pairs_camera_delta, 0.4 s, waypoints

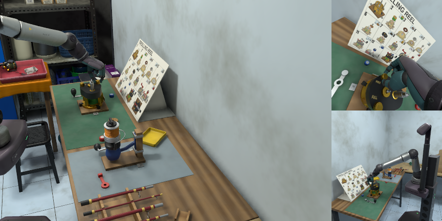R -333 -146 1633, -2 88 48, 98 -8 19, 5, tips 13 32 125, 17 62 125, 6 44 70, -10 41 63, -21 40 57. Base. Camera 794, 3 -88 -48

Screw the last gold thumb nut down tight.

position x=-1 y=+0 z=+0 rotation rx=+0.2 ry=+0.0 rz=+0.0 grip=+6 thumb thumb_x=+4 thumb_y=-4 thumb_z=+0 index index_x=-3 index_y=+4 index_z=+0 middle middle_x=+0 middle_y=+0 middle_z=+0 ring ring_x=+0 ring_y=+0 ring_z=+0 little little_x=+0 little_y=+0 little_z=+0 | base forward=+0 left=+1 turn_left=+0.0
